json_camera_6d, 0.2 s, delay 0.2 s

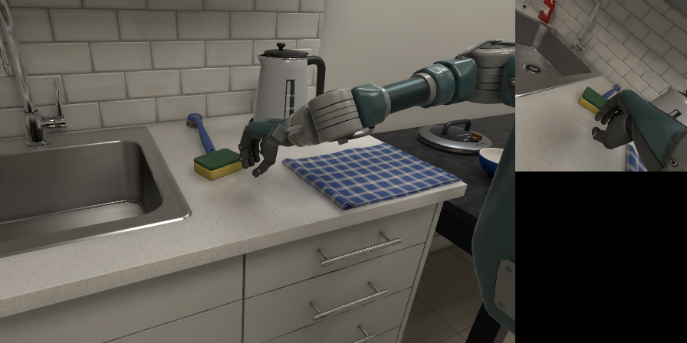R -11 -11 722, -28 72 64, -63 -64 44, 12, tips 16 32 124, 21 58 125, 4 59 125, -12 61 122, -28 64 109. Camera 354, 3 -90 -44
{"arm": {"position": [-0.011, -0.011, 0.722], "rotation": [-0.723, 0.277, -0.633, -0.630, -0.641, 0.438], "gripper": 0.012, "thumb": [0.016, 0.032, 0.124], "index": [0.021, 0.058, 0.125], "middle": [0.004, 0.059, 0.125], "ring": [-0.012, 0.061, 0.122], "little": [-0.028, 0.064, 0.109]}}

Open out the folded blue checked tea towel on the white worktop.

{"arm": {"position": [-0.056, -0.005, 0.757], "rotation": [-0.715, 0.280, -0.641, -0.632, -0.652, 0.419], "gripper": 0.011, "thumb": [0.015, 0.033, 0.124], "index": [0.021, 0.060, 0.125], "middle": [0.004, 0.061, 0.125], "ring": [-0.012, 0.061, 0.122], "little": [-0.027, 0.064, 0.109]}}
